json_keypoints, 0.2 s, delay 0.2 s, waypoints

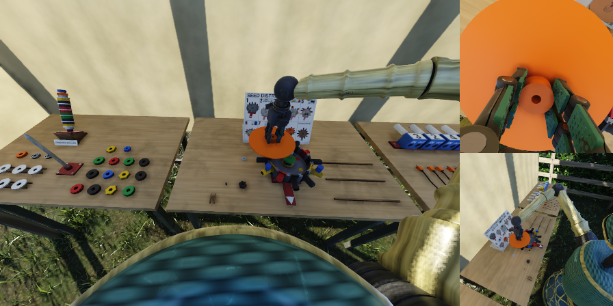R 651 -241 1009, 0 0 -100, 7 -100 0, 35. Base. Head -4 48. Camera 129 -6 1494, 67 -4 -74, -6 -100 0
{"arm": {"points": [651.1, -241.1, 1128.9, 649.5, -213.0, 1009.1, 653.4, -268.0, 1008.8]}, "base": [0.0, 0.0, 0.000], "head": [-0.064, 0.838]}

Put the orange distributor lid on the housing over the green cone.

{"arm": {"points": [600.0, -324.9, 1128.1, 598.8, -301.8, 1008.1, 601.7, -347.2, 1008.0]}}
